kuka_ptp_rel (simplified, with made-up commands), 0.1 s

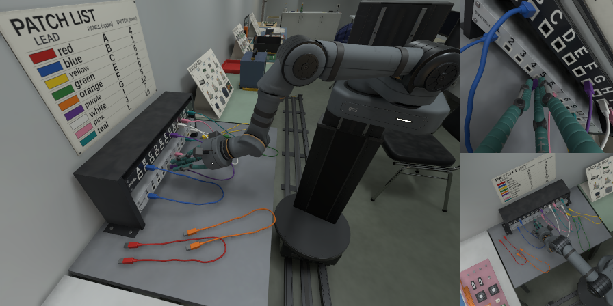R joints -28 86 78 89 31 -59 102, 486 -488 89, 29 -84 -46, 14 -44 89, 16. Torso joints 823. Base. Camera 843 -49 576, -66 -41 -63, -52 86 -1

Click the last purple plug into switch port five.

GRIP(0.3)
